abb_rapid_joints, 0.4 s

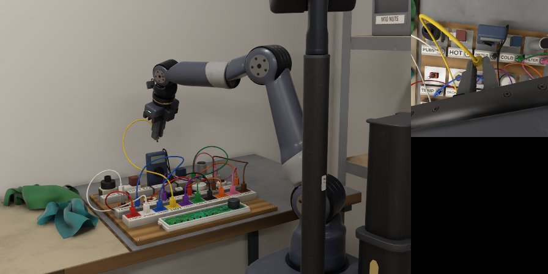R joints -19 28 63 -11 67 5, 608 147 220, 43 -4 -90, 24 -96 16, 13. Torso joints 424. Base. Camera -724 911 547, 79 -57 -22, -59 -81 -3
MoveAbsJ [-18.9,27.5,62.5,-11.0,66.9,5.1], vmax, fine, tool0;
g_MoveTo 12.8;
Set_torso [424.2];
Set_base [0.0,0.0,0.0];

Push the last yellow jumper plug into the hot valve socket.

MoveAbsJ [-21.0,31.4,76.6,-15.7,40.5,24.7], vmax, fine, tool0;
g_MoveTo 0.0;
